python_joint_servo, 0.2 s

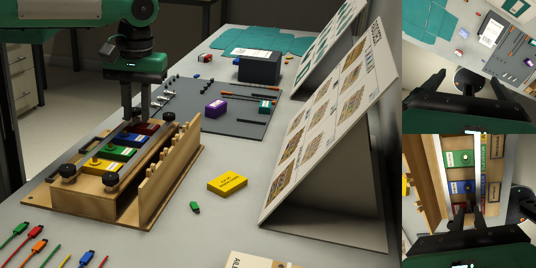R joints 58 92 -62 121 -92 86 130, 414 -487 83, 0 -1 -100, -98 18 0, 24. L joints 117 30 -95 95 -66 97 -115, 563 110 319, 0 0 -100, 0 -100 0, 110. Torso joints 555. Base. Camera 525 -1298 431, 2 90 -43, 100 0 3
right.servo_j([1.018, 1.600, -1.090, 2.114, -1.601, 1.505, 2.269])
right.gripper.move(0.024)
left.servo_j([2.044, 0.531, -1.654, 1.654, -1.153, 1.694, -2.010])
left.gripper.move(0.110)
torso.move(0.555)
base.move(0.000, 0.000, 0.000)

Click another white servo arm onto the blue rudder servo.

right.servo_j([1.035, 1.588, -1.067, 2.127, -1.585, 1.542, 2.244])
